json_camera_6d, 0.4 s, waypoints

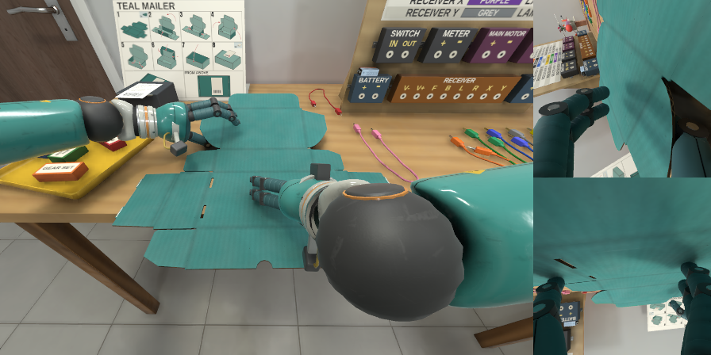R 55 18 350, -5 -9 99, -100 -3 -5, 126, tips 0 -79 144, 12 76 146, -12 76 146. L -86 -117 454, 86 -8 50, -37 58 73, 32, tips 0 26 146, 12 -23 147, -12 -23 147. Base. Head 0 42. Camera 266, 0 -74 -67
{"right": {"position": [0.055, 0.018, 0.350], "rotation": [-0.034, 0.995, 0.093, -0.998, -0.030, -0.052], "gripper": 0.126, "thumb": [0.000, -0.079, 0.144], "index": [0.012, 0.076, 0.146], "middle": [-0.012, 0.076, 0.146]}, "left": {"position": [-0.086, -0.117, 0.454], "rotation": [0.351, 0.811, -0.468, -0.369, 0.580, 0.726], "gripper": 0.032, "thumb": [0.000, 0.026, 0.146], "index": [0.012, -0.023, 0.147], "middle": [-0.012, -0.023, 0.147]}, "base": [0.000, 0.000, 0.000], "head": [0.000, 0.734]}

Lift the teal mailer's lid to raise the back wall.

{"right": {"position": [0.057, 0.027, 0.355], "rotation": [-0.042, 0.996, 0.074, -0.998, -0.038, -0.056], "gripper": 0.126, "thumb": [0.000, -0.077, 0.145], "index": [0.012, 0.076, 0.145], "middle": [-0.012, 0.077, 0.145]}, "left": {"position": [-0.086, -0.119, 0.449], "rotation": [0.326, 0.830, -0.452, -0.372, 0.553, 0.746], "gripper": 0.029, "thumb": [0.000, 0.023, 0.145], "index": [0.012, -0.023, 0.147], "middle": [-0.012, -0.023, 0.147]}, "base": [0.000, 0.000, 0.000], "head": [0.000, 0.733]}
